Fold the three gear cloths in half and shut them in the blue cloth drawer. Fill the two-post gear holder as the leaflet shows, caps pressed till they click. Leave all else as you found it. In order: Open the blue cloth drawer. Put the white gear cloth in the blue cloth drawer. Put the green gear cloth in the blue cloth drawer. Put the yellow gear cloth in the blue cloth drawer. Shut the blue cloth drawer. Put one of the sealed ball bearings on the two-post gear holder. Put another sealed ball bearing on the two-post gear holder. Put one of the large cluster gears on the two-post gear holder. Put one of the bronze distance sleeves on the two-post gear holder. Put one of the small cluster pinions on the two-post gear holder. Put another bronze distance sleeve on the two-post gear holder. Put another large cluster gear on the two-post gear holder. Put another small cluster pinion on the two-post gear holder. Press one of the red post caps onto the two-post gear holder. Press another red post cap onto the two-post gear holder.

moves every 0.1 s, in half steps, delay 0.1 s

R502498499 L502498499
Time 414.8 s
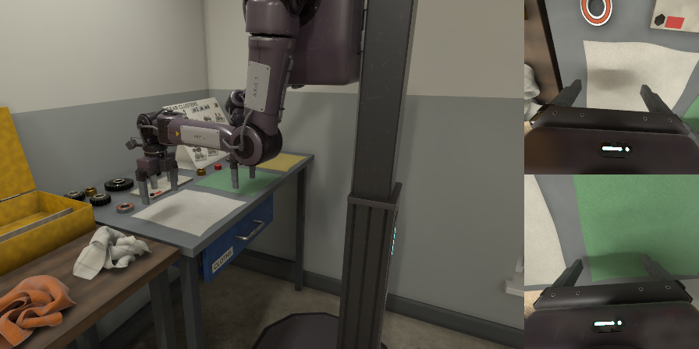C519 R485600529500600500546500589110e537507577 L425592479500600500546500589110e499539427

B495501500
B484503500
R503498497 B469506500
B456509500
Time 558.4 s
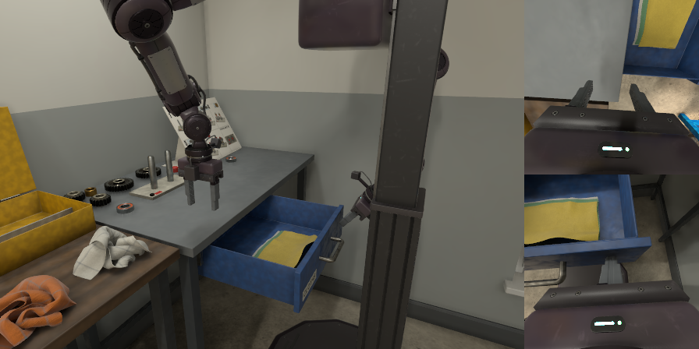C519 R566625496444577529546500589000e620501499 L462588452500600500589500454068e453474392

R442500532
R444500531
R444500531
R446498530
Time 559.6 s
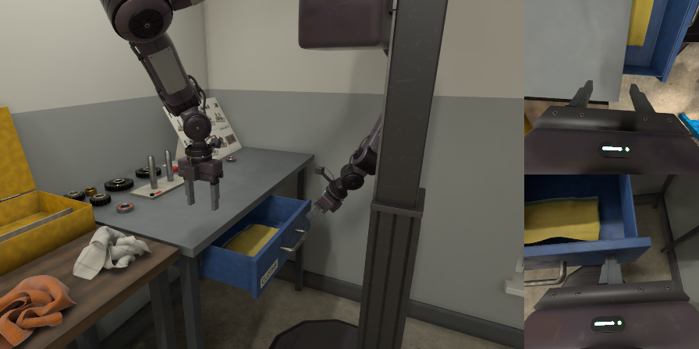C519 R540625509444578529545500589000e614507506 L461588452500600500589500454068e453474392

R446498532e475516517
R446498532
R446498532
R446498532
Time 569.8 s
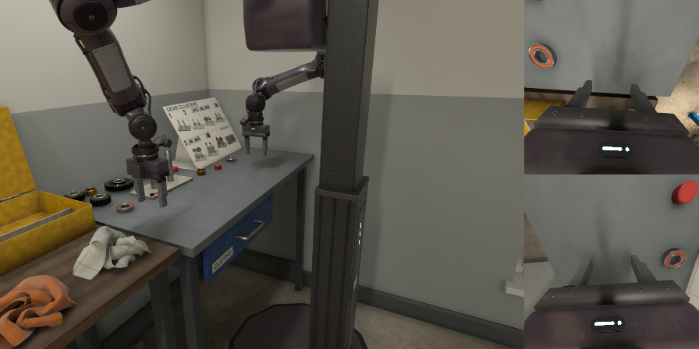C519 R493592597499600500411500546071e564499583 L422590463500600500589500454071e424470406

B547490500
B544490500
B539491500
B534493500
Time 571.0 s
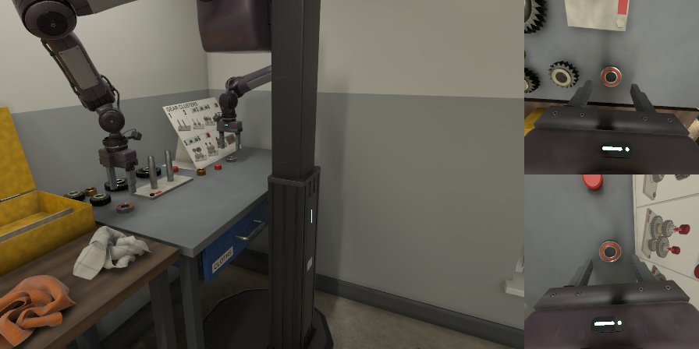C519 R465592620499600500411500546071e536498606 L394590486500600500589500454071e396470429

hold
R500508500 L500510500
R504518498 L501522497
R503528497 L503534497
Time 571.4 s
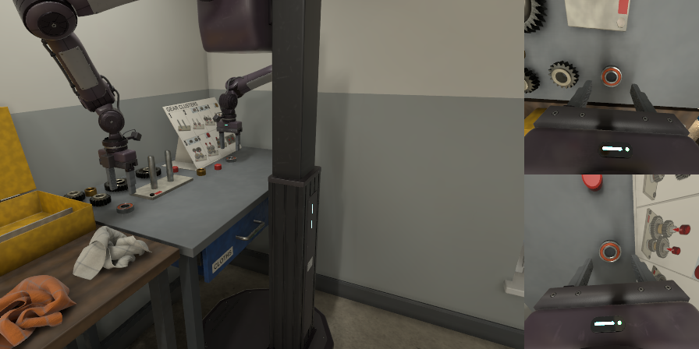C519 R465593620500600500411500546071e536499606 L394591486500600500589500454071e396471429

R503532497 L501540497
R503534497 L501542497
R502534499 L499540498
R502528499 L499532498
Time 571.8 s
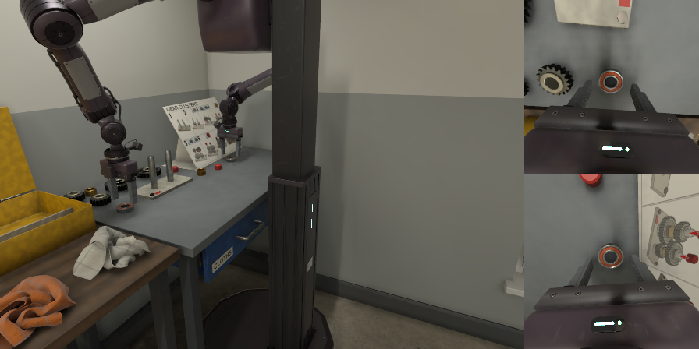C519 R465600620500600500411500546071e534501604 L394599485500600500589500454071e397476433

R501518497 L500522500
R503508497 L501512497
hold
hold
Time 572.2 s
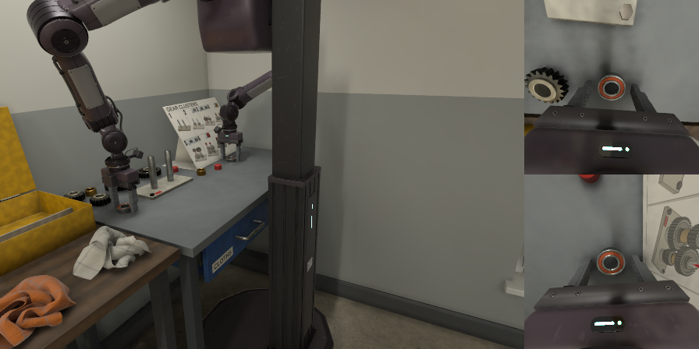C519 R465605619500600500411500546071e533502603 L394605485500600500589500454071e398479435

hold
R500500500499500498460 L500498500500500500460
R500500500499500498460 L500498500500500500460
R499498498500500500460 L500498500500500500460
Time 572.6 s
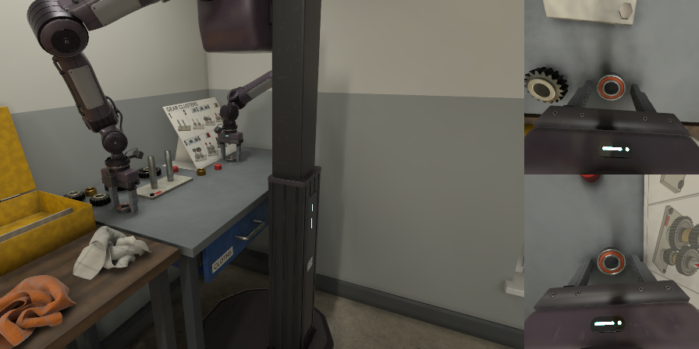C519 R465605620500600499411500546071e532502603 L394605485500600500589500454071e398479435

L502498499500500500460
R504498498 L502500499500500500460
R502498499500500500460 L502500499500500500490
R500498500500500500490 L502500499500500500490
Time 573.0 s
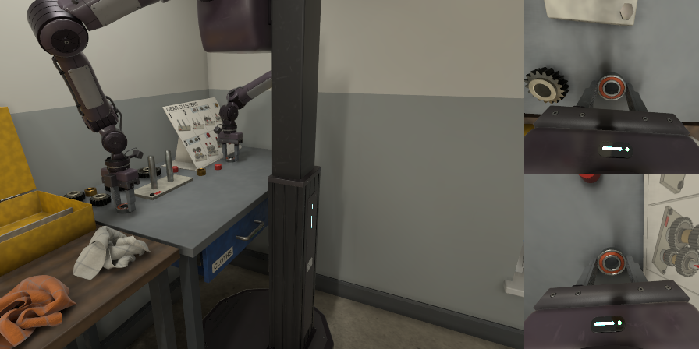C519 R465605619500600499411501546051e532502603 L394605485500600500589500454051e398479435

R500498500501500502490 L502500499501500502490
R502498499503500501490
hold
R502498499500500500500
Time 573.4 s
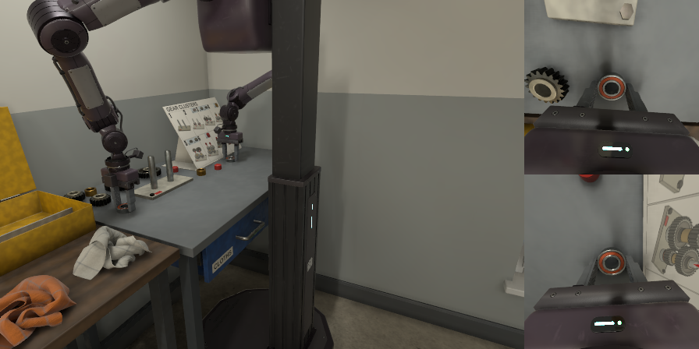C519 R465605620500600500411500546051e533502603 L394605485500600500589500454051e398479435

hold
hold
L502500499500500500500
R501498497
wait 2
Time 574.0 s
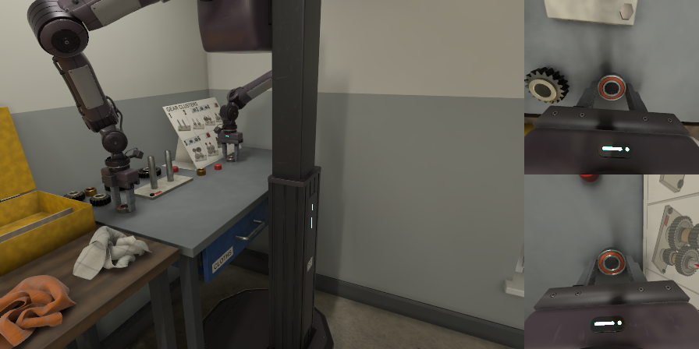C519 R465605620500600500411500546051e533502603 L394605485500600500589500454051e398479435

R501482497 L502488499
R500464496 L502476499
R499444494 L502460499
R497432488499500498500 L502448499e492472486
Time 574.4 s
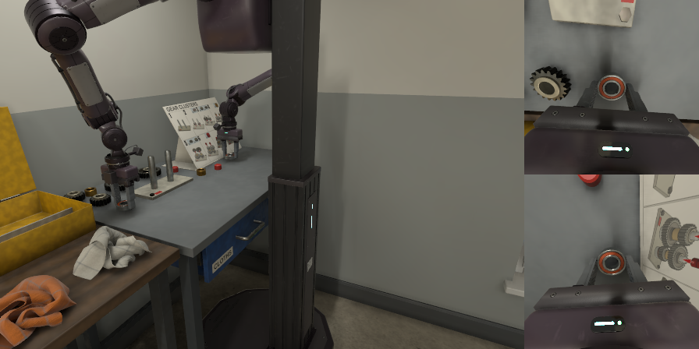C519 R465600619500600500411500546051e534501604 L394601486500600500589500454051e397478434

R488426477 L503440501e491466484
R476430460 L503438501
R465438445e472500512 L502438506
R459446435e459490526 L505440511
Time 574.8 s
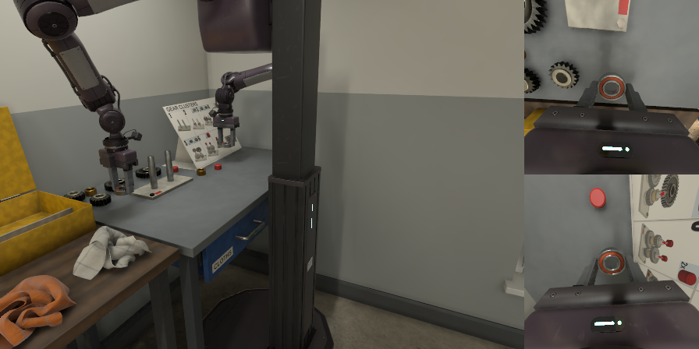C519 R461585613500600500411500546051e535499605 L394588486500600500589500454051e396471429

R457448431e449486533 L507442521
R459448431e439480540 L510446528
R458450429e426464550 L511450536
R456454430498500501500e413452551 L513454545
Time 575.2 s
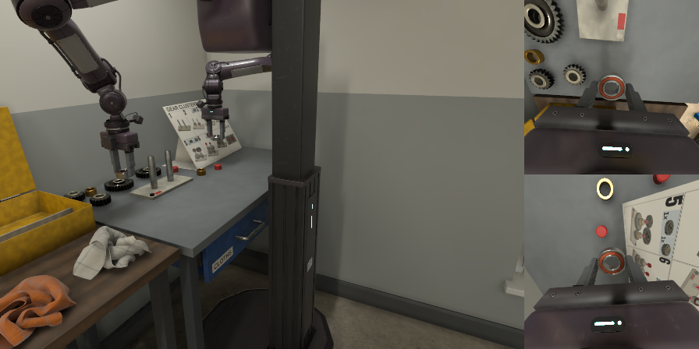C519 R451573598500600500411500546051e524496612 L395576491500600500589500454051e395466428

R455466430e405458537 L516462547
R451478427e400472515 L515468550
R447488427e398486496 L517476554
R442494427e397488484 L516482556
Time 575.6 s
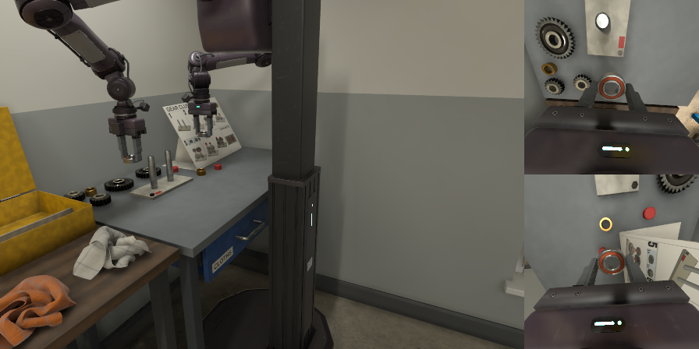C519 R440567582500600500411500546051e505488620 L398568502500600500589500454051e392465435

R441498423e394484476 L515490559
R442498427500500500500e396478471 L515496561
R451496436e411476471 L514498553
R462496447e427474473 L512498543
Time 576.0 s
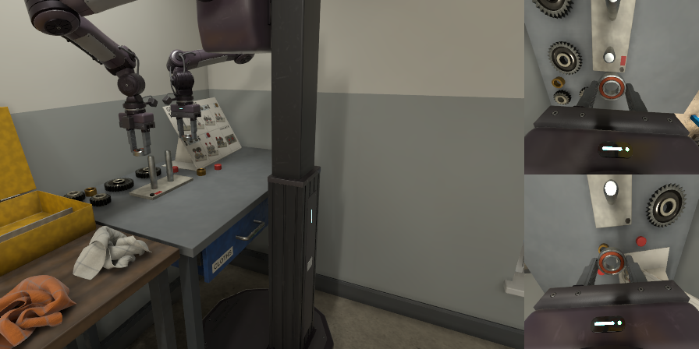C519 R427567566501600500411501546051e482484616 L401567516500600500589500454051e390467448

R474498461e446474480 L512498532
R483496475e463478485 L509498520
R492496486e479486492 L504496509
L503498503
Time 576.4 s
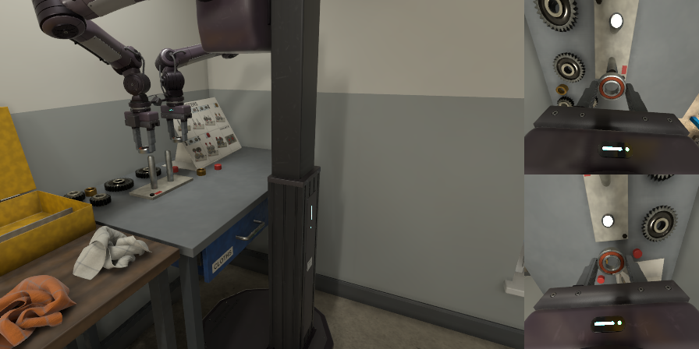C519 R421567559501600500411501546051e470479611 L403567522500600500589500454051e389469455

hold
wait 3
R503498501
hold
hold
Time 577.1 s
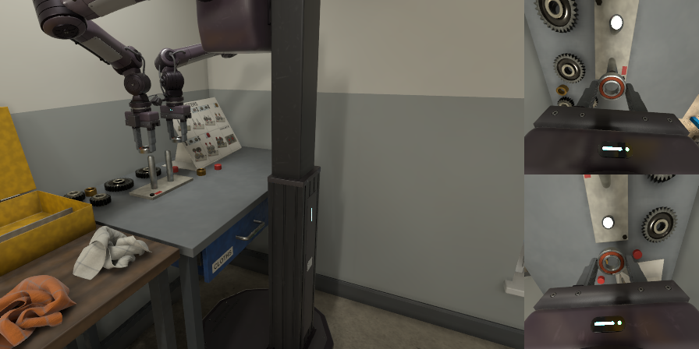C519 R421567559500600500411501546051e469478611 L403567522500600500589500454051e389469456

hold
L505502507
L508506514500498500500
L512508517
L511508515
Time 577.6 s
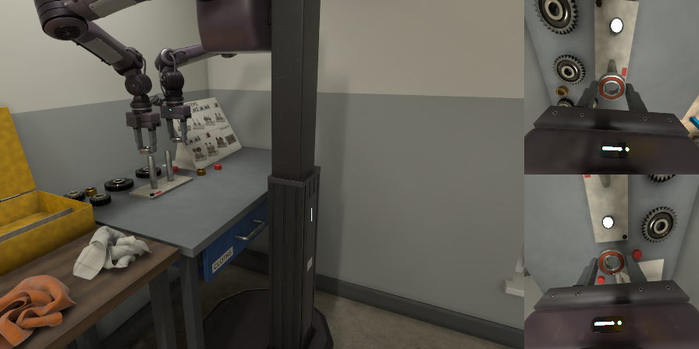C519 R421567559500600500411501546051e469478611 L403568523500600500589500454051e390470457

L508504509
hold
L502498499
hold
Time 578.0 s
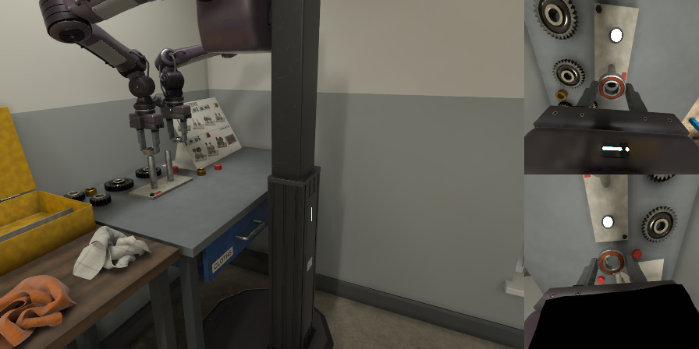C519 R421567559500600500411501546051e469478611 L405569526500600500589500455051e390471460

hold
L502500499
L502502499
L502504499
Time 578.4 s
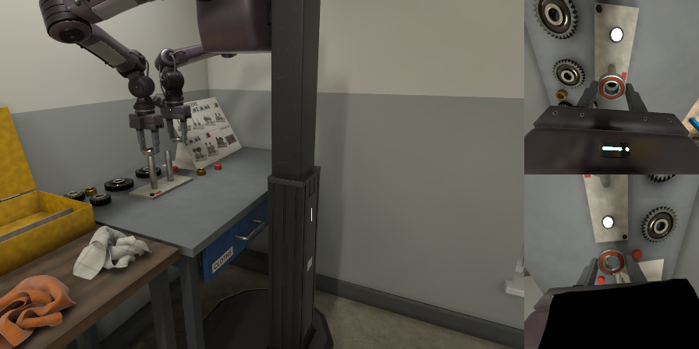C519 R421567559500600500411501546051e469478611 L404570526500600500589500455051e390471460

L502506499
L502508499
L502508499
L502508499
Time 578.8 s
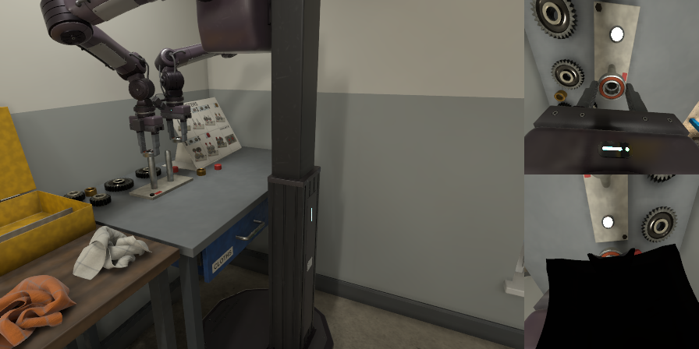C519 R421567559500600500411501546051e469478611 L404572526500600500589500455051e390472460

L502508499
L502508499
L502508499503502501500
L502508499
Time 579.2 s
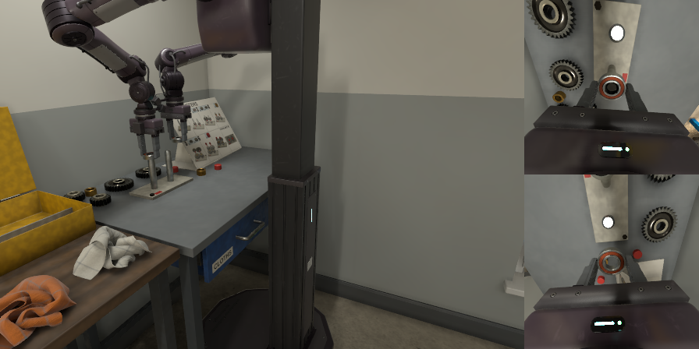C519 R421567559500600500411501546051e469478611 L404574526500600500589500454051e391473460

L502508499500500500500
L502506499
L502504499
L502504499
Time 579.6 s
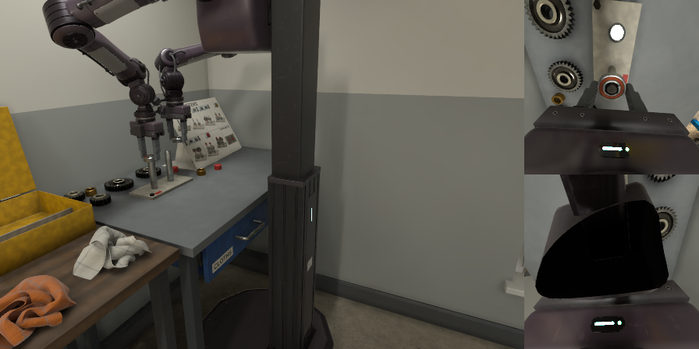C519 R421567559500600500411501546051e469478611 L404576526500600500589500454051e391474460

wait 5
L504498500
hold
hold
hold
L503506501
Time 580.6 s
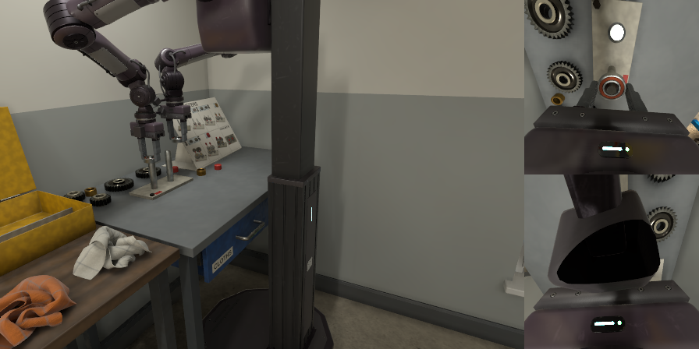C519 R421567559500600500411501546051e469478611 L404577526500600500589500454051e391474460

L503516501
L503526501
L503532501
L503536501
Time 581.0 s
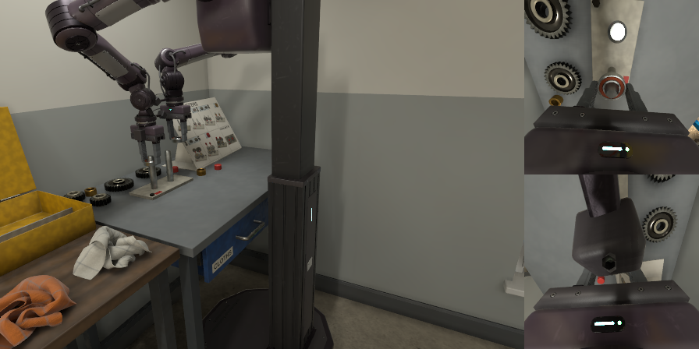C519 R421567559500600500411501546051e469478611 L404580526500600500589500454051e392476461

L503534501
L504534500
L503532501
L503526501e506508515
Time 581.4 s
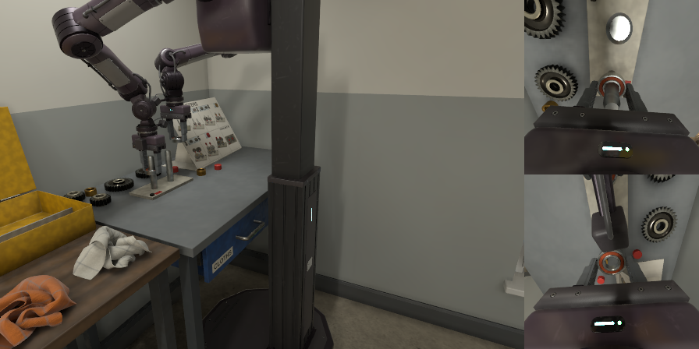C519 R421567559500600500411501546051e469478611 L404588526500600500589500454051e394480463

L503518501
L503508501
hold
hold
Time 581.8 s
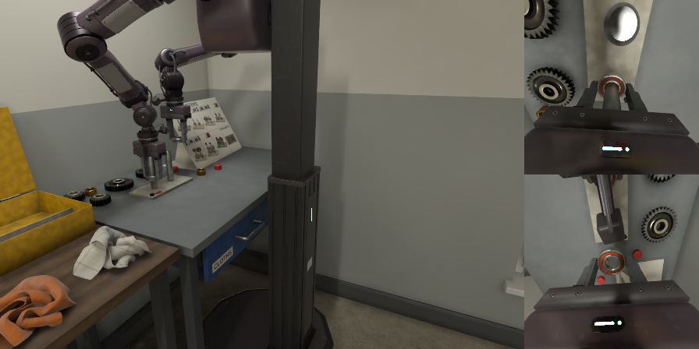C519 R421567559500600500411501546051e469478611 L404593526500600500589500454051e395481464

L503498501500500500515
hold
hold
hold
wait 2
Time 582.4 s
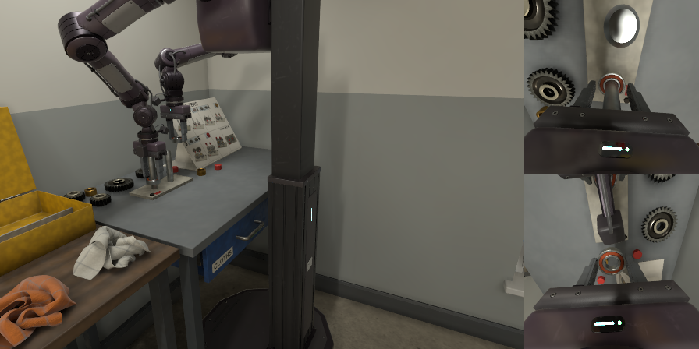C519 R421567559500600500411501546051e469478611 L405593526500600500589500454065e395481465

hold
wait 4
L501500497
hold
hold
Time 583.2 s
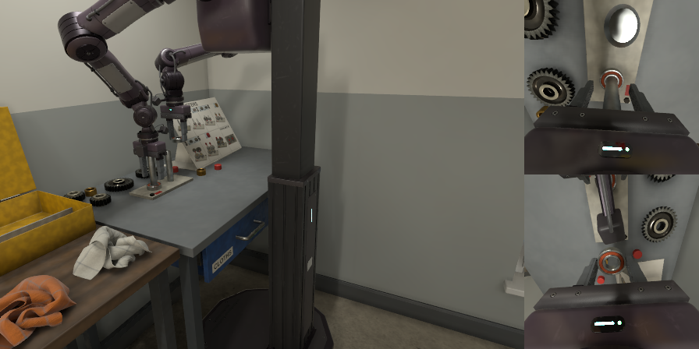C519 R421567559500600500411501546051e469478611 L404593526500600500589500454066e395481465

hold
R500498496 L494494487500500500503
R498498490e486494493 L487490475500500500508
R495498483e478488490 L478486464
R490498478e474488485 L469482459501500502510
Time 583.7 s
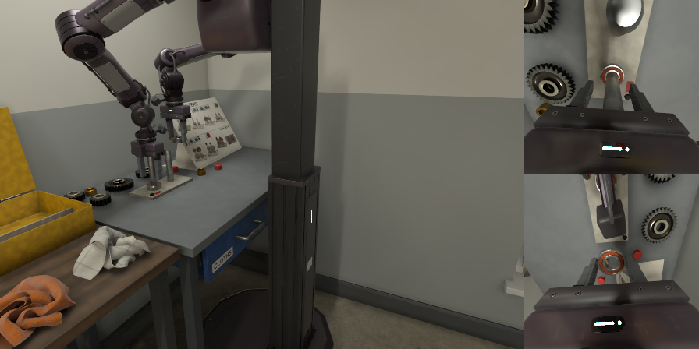C519 R421567558500600500411501546051e468478610 L403592523500600500589500454073e394480462

R489498474e471484482 L457482477
R489498474501500502500e470482480 L446486502500500500509
R490502476e473490479 L438488527
R490504476e474492476 L435488541500500500509
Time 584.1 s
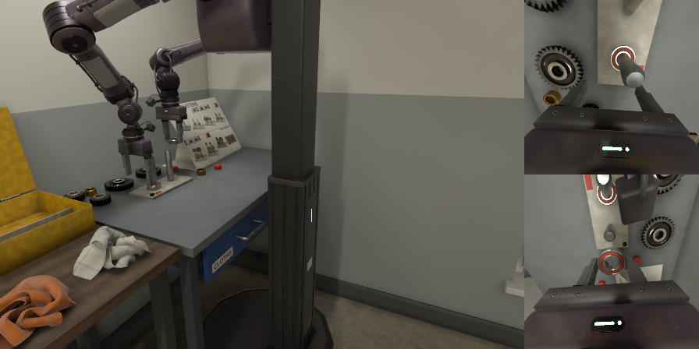C519 R418567553500600500411500546051e463474607 L393589518500600500589501454092e392476457

R490504476e476496475 L435488546
R490504476 L436488543500500500507
R493504479 L445490535
R497504482 L455490528
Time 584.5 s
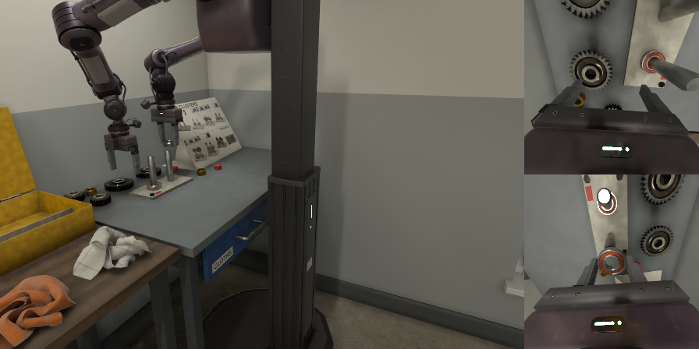C519 R415569548500600500411500546051e458474602 L378587528500600500589500454108e392475467

R496502486 L469492520
R498500490 L480494515
L492496508
hold
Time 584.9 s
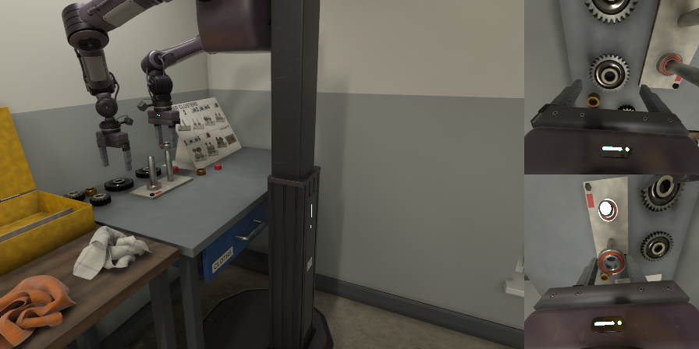C519 R414569545500600500411500546051e456475599 L370586533500600500589500454108e393475475

L502498499
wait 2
R502500499
R503502501
R504504500
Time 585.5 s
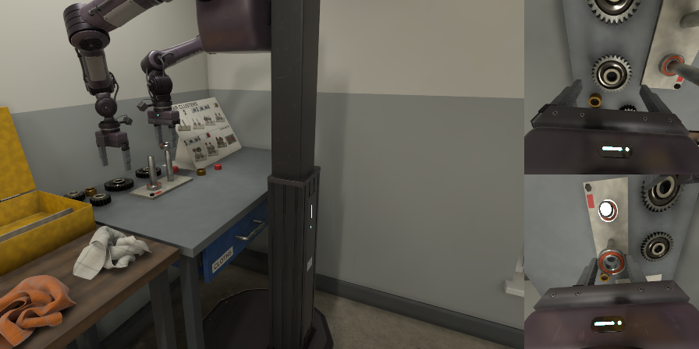C519 R414570545500600500411500546051e456475599 L370586533500600500589500454108e394475475

R502506499
R502506499
R504506498
R503508501
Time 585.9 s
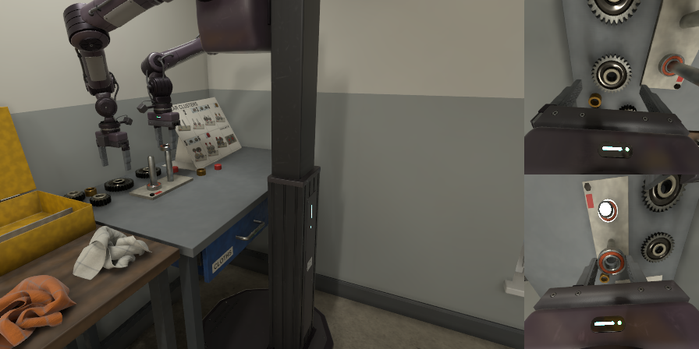C519 R414571545500600500411500546051e456476599 L370586533500600500589500454108e394475475

R503508501
R503506501
R502506499
R502508499
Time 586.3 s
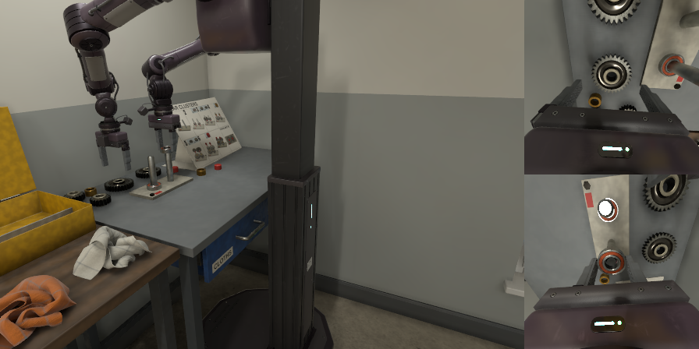C519 R414573545500600500411500546051e457477598 L370586533500600500589500454108e394475475

R502508499
R502506499
R502504499
R502502499
